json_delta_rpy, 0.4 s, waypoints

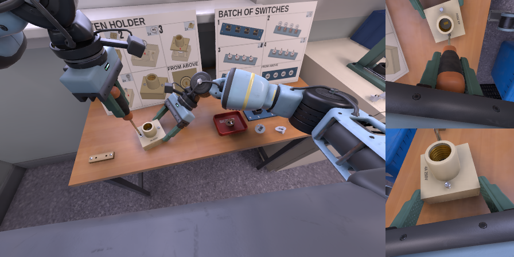R 495 72 26, -33 75 -57, 92 39 -1, 86. L 467 141 180, -1 0 -100, -99 12 1, 29. Camera 224 -9 426, 54 -7 -84, -13 -99 0

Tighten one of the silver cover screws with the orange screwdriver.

{"right": {"position": {"x": 0.0, "y": 0.1, "z": 0.0}, "rotation": {"roll": 0.0, "pitch": 0.0, "yaw": 0.1}, "grip": 0.70}, "left": {"position": {"x": 2.8, "y": 0.7, "z": -3.1}, "rotation": {"roll": 0.1, "pitch": -0.5, "yaw": -54.0}, "grip": 0.01}}
